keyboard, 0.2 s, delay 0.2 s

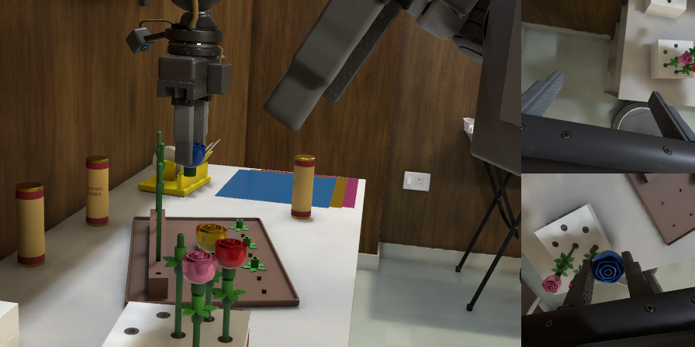R -78 180 828, 0 100 0, 27 0 96, 35. L 34 43 385, -48 87 13, 26 0 96, 110. Base. Camera 451, 1 24 97, 100 -6 0

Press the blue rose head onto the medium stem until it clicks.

R> d1 f2 s36 x35
